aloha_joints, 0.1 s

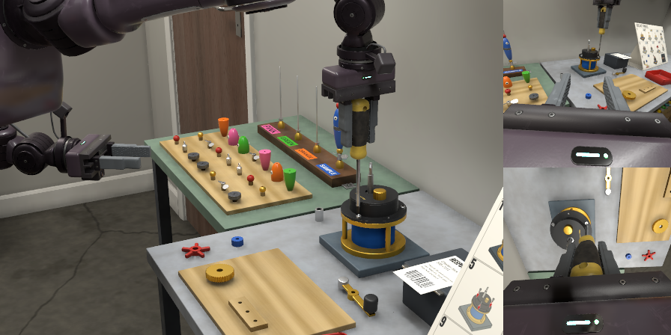R joints 132 71 -136 94 -84 12 41, 446 -459 234, 0 0 -100, -92 40 0, 33. L joints -28 31 -38 121 -13 11 1, 298 -77 159, 50 -87 1, -87 -50 0, 49. Torso joints 780. Base. Camera -629 -1207 693, 69 63 -36, 67 -75 -4
[-0.487, 0.533, -0.656, 2.106, -0.232, 0.187, 0.025, 0.45, 2.303, 1.248, -2.368, 1.633, -1.463, 0.209, 0.718, 0.30, 0.780, 0.000, 0.000, 0.000]

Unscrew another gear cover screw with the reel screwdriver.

[-0.486, 0.532, -0.657, 2.102, -0.232, 0.190, 0.024, 0.45, 2.290, 1.247, -2.354, 1.625, -1.464, 0.207, 1.210, 0.00, 0.782, 0.000, 0.000, 0.000]
